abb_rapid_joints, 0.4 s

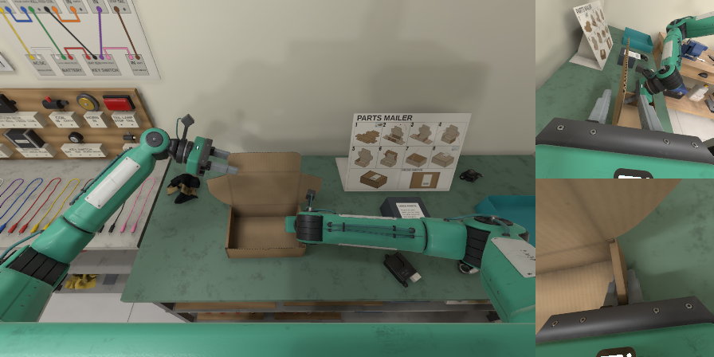R joints 49 35 -92 109 16 -75 87, 523 -109 29, 54 0 -84, 0 -100 0, 9. L joints 36 37 -37 97 110 -66 -57, 578 97 265, -2 -94 -34, -99 -2 11, 43. Torso joints 712. Base. Head 0 50. Camera 129 0 739, 64 0 -77, 0 -100 0
T_ROB_R: MoveAbsJ [49.2,34.6,-91.5,109.2,16.5,-74.7,86.9], vmax, fine, tool0;
T_ROB_R: g_MoveTo 9.3;
T_ROB_L: MoveAbsJ [35.7,37.3,-36.8,96.6,110.2,-65.6,-56.5], vmax, fine, tool0;
T_ROB_L: g_MoveTo 43.0;
Set_torso [712.2];
Set_base [0.0,0.0,0.0];
Set_head [0.1,50.0];

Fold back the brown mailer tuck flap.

T_ROB_R: MoveAbsJ [48.0,34.2,-92.3,107.7,12.3,-73.7,88.7], vmax, fine, tool0;
T_ROB_R: g_MoveTo 5.2;
T_ROB_L: MoveAbsJ [35.9,37.0,-37.0,96.4,109.9,-65.5,-56.4], vmax, fine, tool0;
T_ROB_L: g_MoveTo 21.0;
Set_torso [711.4];
